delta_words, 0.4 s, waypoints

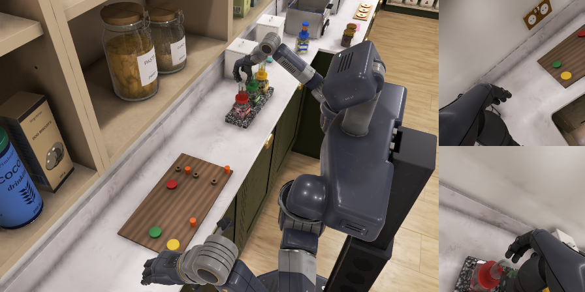R 101 833 1312, 0 100 0, -71 0 70, 28, tips 15 24 124, 24 67 125, 6 67 125, -10 41 66, -21 39 60. L -102 787 387, 0 100 0, 90 0 -44, 96, tips 15 12 123, 21 -106 124, 4 -106 125, -13 -107 122, -28 -104 102. Base. Camera 1047, 0 68 73, 100 0 0

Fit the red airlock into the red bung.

R down 5 close 10t501511498i499496499m500494498r500500499l500500499 L right 0 tipaway 0
